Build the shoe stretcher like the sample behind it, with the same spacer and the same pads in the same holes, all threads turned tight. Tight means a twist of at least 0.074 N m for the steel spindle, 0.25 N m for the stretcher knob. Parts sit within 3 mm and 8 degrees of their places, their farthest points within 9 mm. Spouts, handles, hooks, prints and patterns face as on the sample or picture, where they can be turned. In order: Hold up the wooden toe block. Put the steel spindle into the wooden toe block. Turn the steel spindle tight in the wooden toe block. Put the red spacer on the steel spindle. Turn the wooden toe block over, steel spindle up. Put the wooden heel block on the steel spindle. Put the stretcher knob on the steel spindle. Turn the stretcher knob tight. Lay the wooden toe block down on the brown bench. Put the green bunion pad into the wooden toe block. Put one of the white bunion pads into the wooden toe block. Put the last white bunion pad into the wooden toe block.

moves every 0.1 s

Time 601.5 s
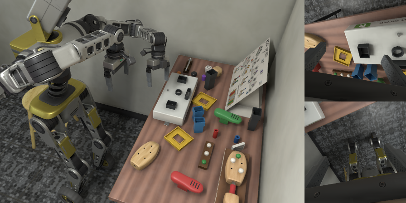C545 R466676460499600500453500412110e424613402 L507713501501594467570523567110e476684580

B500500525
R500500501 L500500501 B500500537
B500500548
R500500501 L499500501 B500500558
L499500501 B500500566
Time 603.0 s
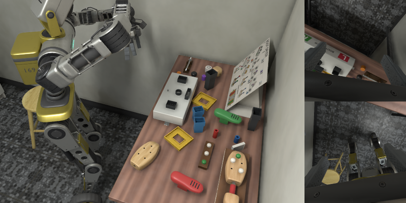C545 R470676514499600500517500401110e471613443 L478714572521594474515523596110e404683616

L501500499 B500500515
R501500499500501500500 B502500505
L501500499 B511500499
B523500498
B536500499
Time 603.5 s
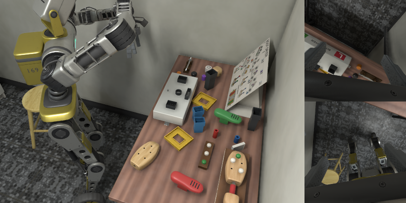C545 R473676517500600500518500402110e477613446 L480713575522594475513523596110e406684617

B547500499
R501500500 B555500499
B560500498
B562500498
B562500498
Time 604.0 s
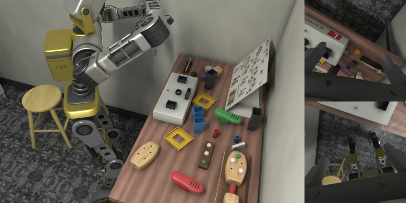C545 R503676522499600500518500402110e506613451 L511714580522594474514523596110e436684623

B559500498
B553500499
B544500499
B533500499
B521500499
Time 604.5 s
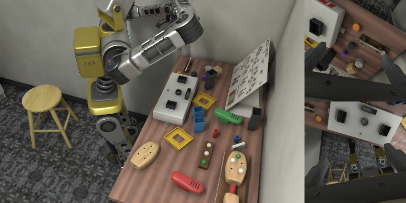C545 R531676527499600500517500401110e532613455 L538714584521594474514523596110e464684628

B509500499
B501500494
B499500484
B499500472
L501500499 B500500460
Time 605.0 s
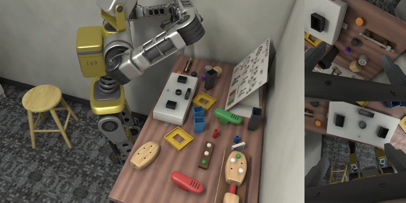C545 R533676523499600500513500401110e532613452 L543713580520594473519523596110e471684627

L501500499 B501500449
R500500499 B501500440
B500500434
R500500499 B500500429
B500500425
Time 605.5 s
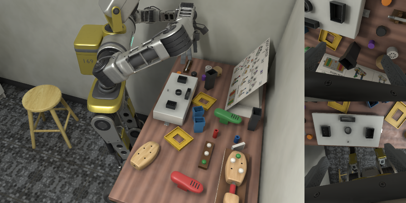C545 R535676503499600500489500401110e518613434 L559714557513594469540523589110e500684619

L500500499 B500500424
B500500426
B500500429
B500500435
B500500442
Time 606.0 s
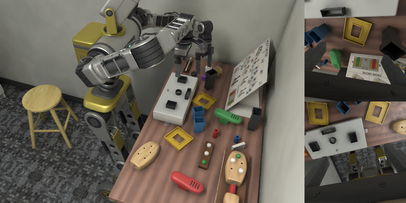C545 R532676480499600500462500407110e496613418 L569714524504594467563523574110e529684601

B500500451
L500500501 B500500461
R500500501 B500500473
B500500485
L500500502
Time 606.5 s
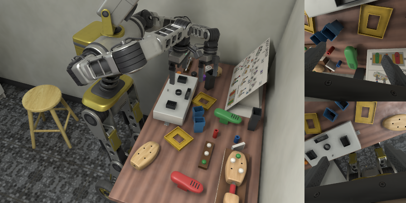C545 R528676469499600500451500413110e484613413 L570714509500594467572523565110e541684589

hold
hold
hold
hold
R493500488500505500496
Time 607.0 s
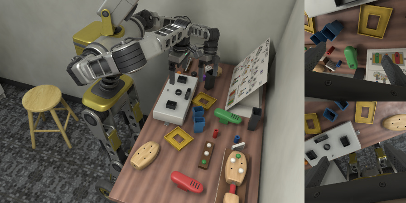C545 R528676469499600500450500413110e484613413 L570714509500594467572523565110e541684590

R485500474500511500500
R478500462500516500500
R475500455500519500500e462498468
R473502453500521500500e457499469
R472504454500521500500e457504471
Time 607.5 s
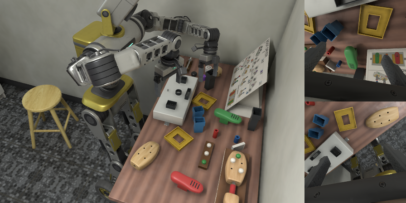C545 R515677446500600501424500435106e467612397 L570714509500594466572523565110e541684590

R472509455499521501500e457509472
R472514457499521501500e458513475
R472520459500521500500e458517478
R471524461500521500500e457520480
R472528464499521500500
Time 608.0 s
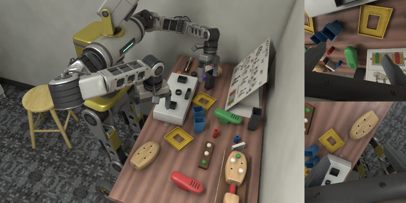C545 R499687424500600501404500470106e443621383 L570713509500594466572523565110e541683590

R473532467499521500500
R473534469500520501500
R473535470500520501500e463539490
R475537472499522500500e463544493
R477539476499524500500e467539498
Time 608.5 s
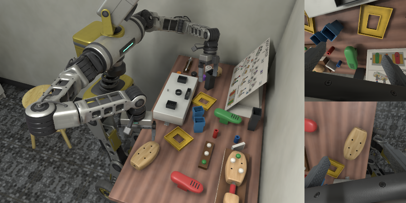C545 R485707407500600500401500511106e422640377 L570714509500594467572523565110e541683590

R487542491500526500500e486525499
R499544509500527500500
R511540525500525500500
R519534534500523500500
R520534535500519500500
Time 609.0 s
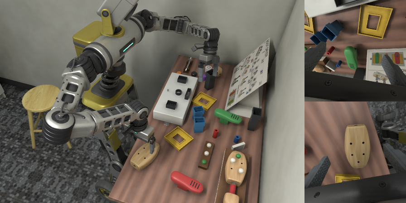C545 R488729416499600500416499555106e432647375 L570714509500594467572523565110e541683590

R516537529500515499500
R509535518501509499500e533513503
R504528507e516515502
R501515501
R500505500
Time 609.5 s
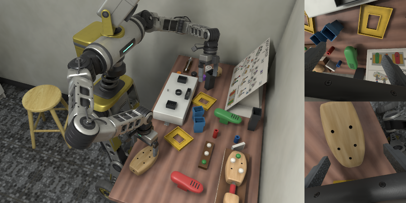C545 R492743423500600500423500563106e448654376 L570714509500594467572523565110e541684590

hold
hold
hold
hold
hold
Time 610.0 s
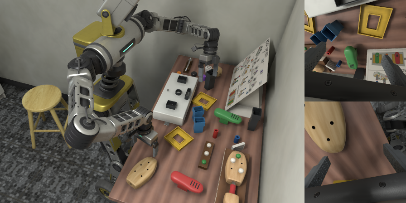C545 R492743423500600500423500563106e448655376 L570714509500594467572523565110e541684590

R499494487
R497489472
R494491460e460500496
R493497455499500500500e461504499
R494506463
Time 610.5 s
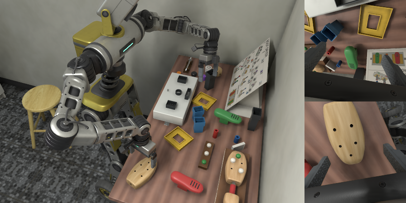C545 R489740405500600500423500563106e433654375 L570713509500594467572523565110e541684590

R497511477
R498509489
hold
hold
hold
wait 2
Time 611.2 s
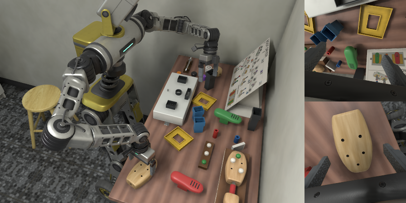C545 R489743401500600500423500563106e430655375 L570714509500594467572523565110e541684590

R501500501
hold
R501500500
hold
hold
R500509500
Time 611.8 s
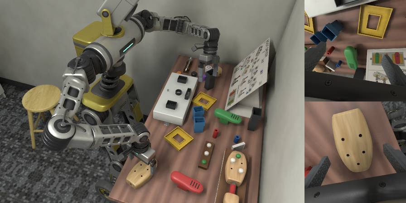C545 R489743401500600500423500563106e430655375 L570714509500594467572523565110e541684590

R500520499
R500526499
R501528499
R501525499
R500519500
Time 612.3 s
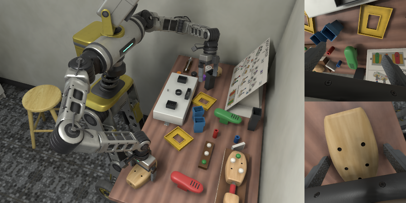C545 R489756401500600500423500563106e436660375 L570714509500594467572523565110e541684590

R499510500
hold
hold
R500499500500500500460
R500500500500500500460
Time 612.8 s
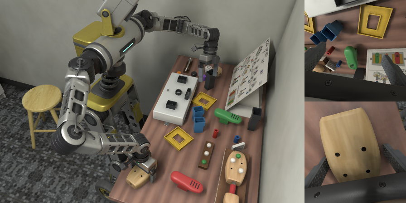C545 R489758401500600500423500563091e436661375 L570714509500594467572523565110e541684590

R500500500500500500460
R500500500500500500490
R500500500500500500490
R500500500500500500490
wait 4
R501486500
R502473502502501500500
R510471516507507496500
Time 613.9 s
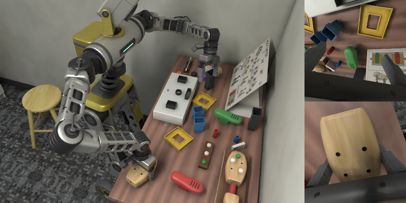C545 R489753401500600501423500564083e434659375 L570714509500594467572523565110e541684590

R519477531514513493500
R526485542519517491500
R528491546522519490500
R528492547523520491500
R527489546524520493500e508508501
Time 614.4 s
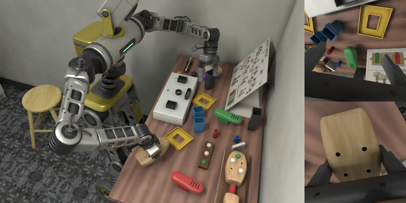C545 R502745423521593532446484582083e434662375 L570714509500594467572523565110e541684590

R526486545525520494500e508507501
R526484543526519495500
R525482540526519497500
R524480536526519498500
R522478533527519500500
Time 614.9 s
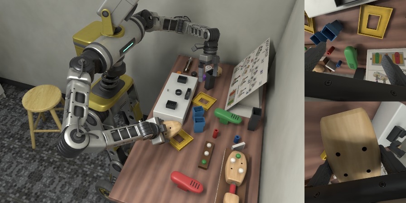C545 R516736445543568559475447581083e439667376 L570714509500594467572523565110e541683590

R522477531527518501500
R522477527527517501500
R521476524527517502500
R520476520527517503500
R519476518528516503500
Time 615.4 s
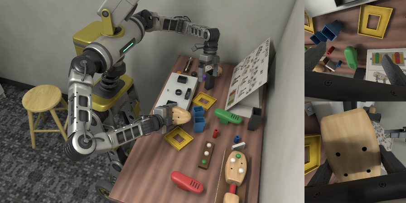C545 R528724460563537568501412548083e442677379 L570714509500594467572523565110e541683590

R518478514528516503500
R518478510527515504500
R518479507527514504500
R518481505528515504500
R516482502528515505500
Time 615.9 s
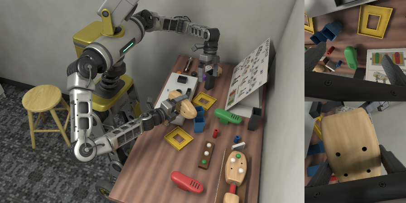C545 R537714465579511561514401500083e438697388 L571714509500594467572523565110e541683590

R515483500528514505500
R515485498528513505500
R514488495528513505500
R513490494528514505500e497526528
R512492493528514505500e498524529
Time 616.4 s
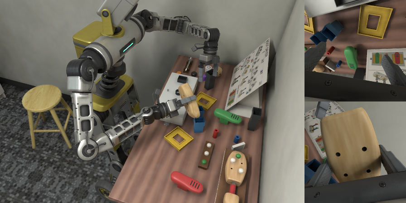C545 R546706463593492535516421440083e436712402 L570714509500594467572523565110e541684590

R511495491528514505500e498522531
R509497490528514505500e498521533
R508499490528513504500e498519534
R507502489528514504500e498517535
R505505488528514505500
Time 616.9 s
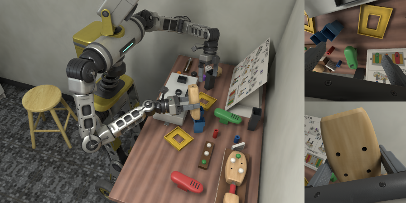C545 R551705459599490508503460408083e435723421 L570714509500594467572523565110e541683590

R504506489527513505500
R503505491522511504500
R502504493516509502500
R501502497508505501500
R500500499
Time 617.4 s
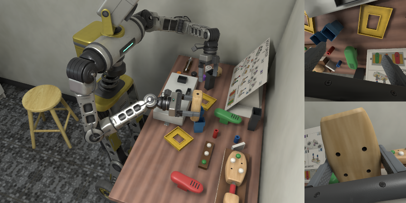C545 R553708454599500484484499401083e435727435 L570714509500594467572523565110e541684590

hold
hold
hold
hold
B500500505
B500500519
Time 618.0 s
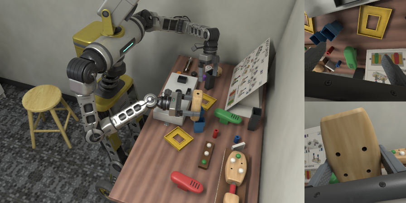C545 R554708455599500485485500401083e435727435 L570714511501594467571523566110e541684590

R500499501 L500500501 B500500536
B500500551
B500500558
R500499501 L500500501 B500500556
B500500546
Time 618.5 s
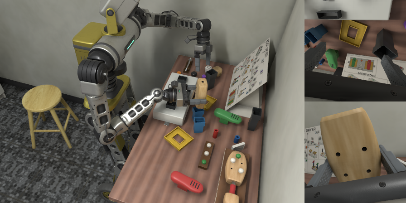C545 R561707476600500505505500400083e448727433 L567714534507594467557523579110e523683606

R500500500 B500500530
R500500499 L500500499 B500500512
R500500498 L500500498
hold
hold
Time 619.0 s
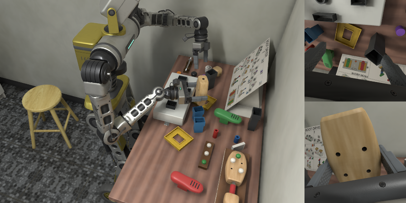C545 R562708480600500508508500400083e452727433 L566714538508594468554523581110e518684609

hold
L505502510503492501460
L510504520505483501460
L514505529507476502460
L516506534509471503460
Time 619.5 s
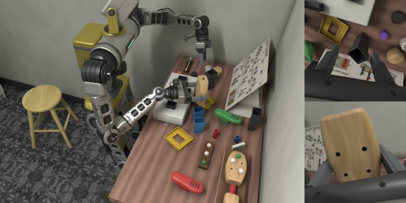C545 R562708480600500508508500400083e452727433 L571715548513597479529517594047e517682611

L514507536510469502466
L511509535510469501500
L506510534509469499500
L501512533509469498500
L495514531509469496500
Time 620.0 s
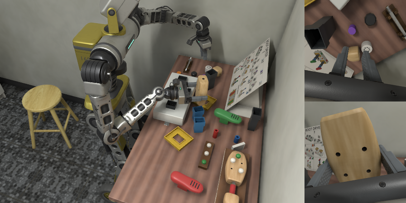C545 R562708480600500508508500400083e452727433 L574721566518598506471500596027e515680613

L489515530508469494500
L484516527508470493500
L481517526508470492500
L479518525508469491500
L477519525508469490500
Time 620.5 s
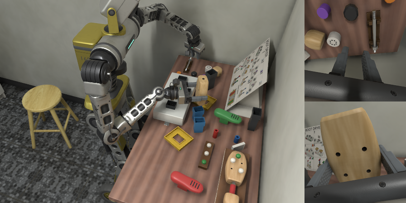C545 R562708480600500508508500400083e452727433 L564731581521592532422495563027e507677618

L476521525508470491500
L478523524507473492500
L486525518505482494500
L495524512502492497500
L499515505
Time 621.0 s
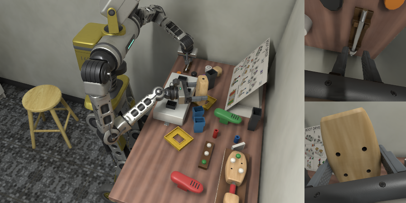C545 R562708480600500508508500400083e452727433 L556743591517587547406500533027e503680619

L500505501500499500500
hold
hold
L502512503
L503524506
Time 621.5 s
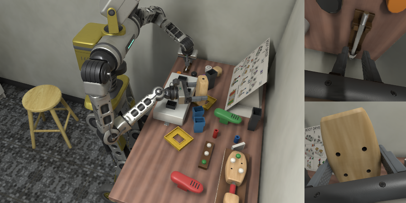C545 R562708480600500508508500400083e452727433 L557747592516587547405500532027e502681619

L503527507
L502523507
L501513504
L500504501
hold
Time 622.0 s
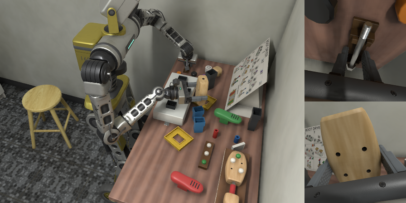C545 R562708480600500508508500400083e452727433 L558755594516587547405500532027e501685618

L500500500500500500473
hold
hold
hold
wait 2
L500485500
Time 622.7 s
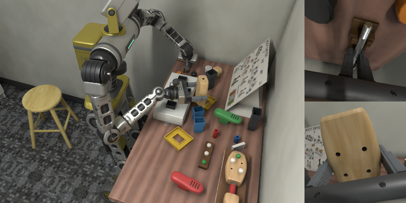C545 R562708480600500508508500400083e452727433 L558755594516587547405500532009e501685617

L500471497499501500500
L501464484495501499500
L503465469490502499500e506487503
L504468458485503498500
L504472452483503498500
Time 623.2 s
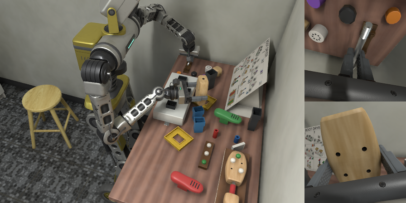C545 R562708480600500508508500400083e452727433 L559737579520593531407509535009e504678620

L504474449482503498500
L504473449481503498500
L504472449481503499500
L503471449481503500500
L503470450481503501500
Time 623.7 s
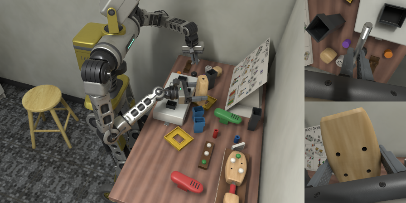C545 R562708480600500508508500400083e452727433 L561721551523597495409523535009e510686613

L502470450481503501500
L501469451481503502500
L501468451481503504500
L501467452481504505500
L499467452481504506500
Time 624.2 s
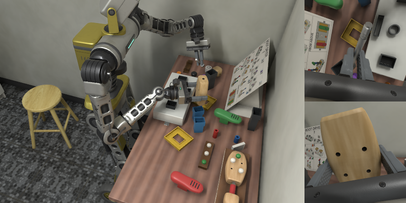C545 R562708480600500508508500400083e452727433 L562704524515590460409529531009e521694599

L498466453482504508500
L497464453482505510500e524501468
L496464454483506511500e524492474
L496464455484506512500e522490472
L495462456485506514500
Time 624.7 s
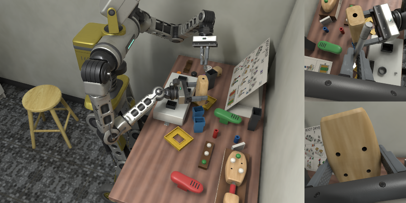C545 R562708480600500508508500400083e452727433 L560684499492574433408519533009e534693582

L494462457485507516500
L493462458487508517500
L493464460489507517500
L494477469491505513500
L495492480494504508500
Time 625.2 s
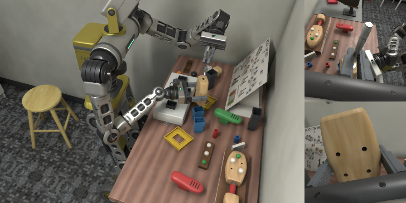C545 R562708480600500508508500400083e452727433 L557667479464552422409501542009e543689561

L498500491497502504500
hold
hold
hold
L499502501
L498505501
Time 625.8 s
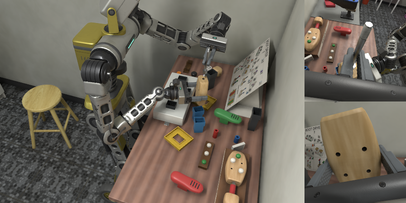C545 R562708480600500508508500400083e452727433 L557668477462550422410500543009e542690560

L499507501
L500507500
L500508500
L499508500
hold
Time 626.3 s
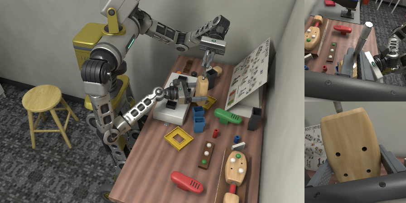C545 R562708480600501508508499400083e452727433 L557672477463550422410500543009e541692561

hold
hold
L499500500
L499498499
L499501499
L499505499
